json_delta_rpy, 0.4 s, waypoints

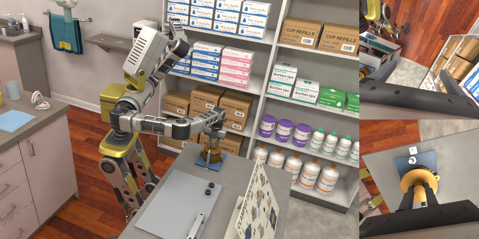R 491 3 97, 0 0 -100, 99 -16 0, 27. L 131 465 401, 0 0 -100, 0 100 0, 110. Base. Camera 540 -1333 1052, -16 84 -52, 97 22 7

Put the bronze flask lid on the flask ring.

{"right": {"position": {"x": -0.6, "y": 0.8, "z": -10.2}, "rotation": {"roll": 0.0, "pitch": -0.1, "yaw": 0.0}, "grip": 0.13}, "left": {"position": {"x": -0.5, "y": 0.0, "z": 0.1}}}
